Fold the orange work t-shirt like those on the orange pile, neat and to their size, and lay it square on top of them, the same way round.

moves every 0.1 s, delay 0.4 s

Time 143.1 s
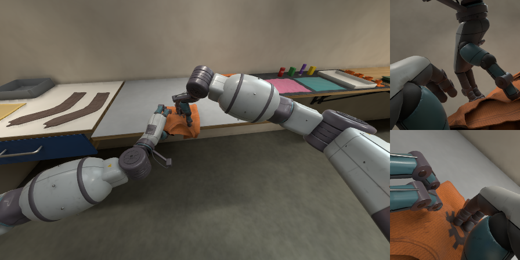C542 R487602385500600502452498588095t521500653i530616655m506617654e606569322 L468599371513555582492583446087t522495653i530389655m506388655e356590256 E492542

Rt500514502i500491501m500496500 L500503493504500499500t500497500i500505500m500505500
Rt500510501 L500503493504500499500t500498500i500502500m500501500e500504495
Rt500505500i500497500m500498500 L500503494503500499500t500489500i500507500m500503500
Ri500499500m500499500 L500502494503500500500t500500499i500501500
Rm500499500 L501503493503500500500t500499500i500504500m500505500
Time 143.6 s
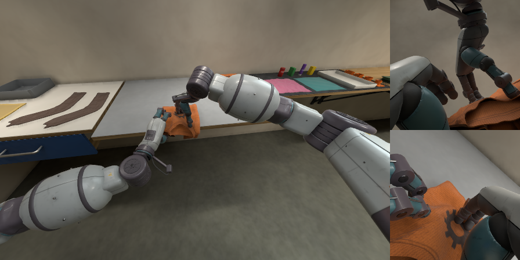C542 R487602385500600502452498588100t521497653i530619654m506617654e606569321 L469599367513550586492587451074t522488654i530395655m506393654e356593253 E492542

Rt501500500 L501503493504500499500t500498500i500503500m500505500
L501503494504500499500i500505500m500505500
L500503494504500500500t500496500i500504500m500505500
Rt500499500 L500503495503500500500t500496500i500504500m500505500
L500503495502500500500t500496500i500504500m500505500
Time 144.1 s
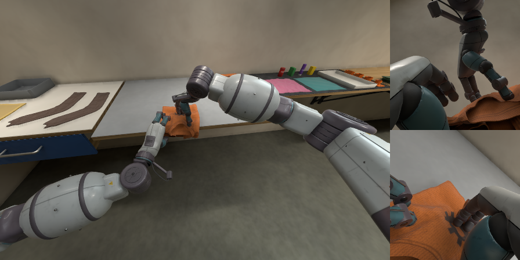C542 R487602385500600502452498588088t521505654i530613655m506614654e606569322 L469600363514544589493590457066t522486653i530400655m506398654e356596249 E492542

L500503496502500499500t500496500i500504500m500505500
L500503497t500496500m500503500
Ri500501500 Lt500495499i500504499
R500501500 Lt499500500i500501500
Lt499499500
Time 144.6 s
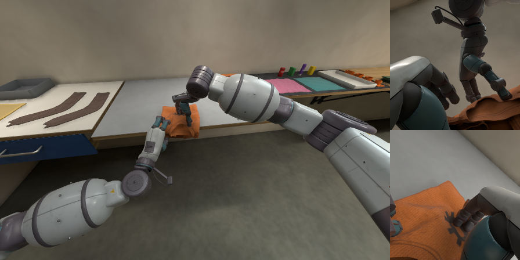C542 R487602385500600502452498588089t521504654i530613655m506614654e606569322 L469602360514539591494592462054t522480653i530406655m506406654e357598247 E492542

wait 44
Lt500501500i500498500m500499500
L500499500501500500500t500502500
L500500499t500505500i500495500m500496500
L500502499502500500500t500501500i500499500m500499500
L500503498502500500500t500504500i500497500m500496500
L501504498503500500500t500501500i500499500m500499500
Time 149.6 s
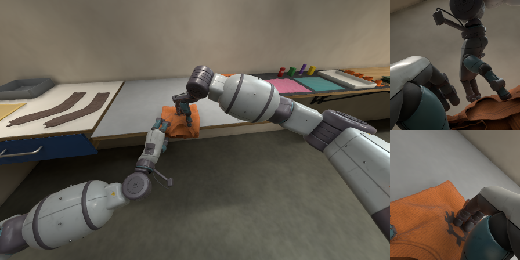C542 R487602385500600502452498588089t521504654i530613655m506614654e606569322 L469602360514538592495593463047t521476653i530408655m506408654e357599247 E492542

L501504498503500500500t500504500i500496500m500495500e502502500
L500504499503500499500t500501500i500499500m500499500
L500504499503500499500t500504500i500496500m500496500
L500505499t500501500i500499500m500499500
L500505500502500500500t500504500i500496500m500496500
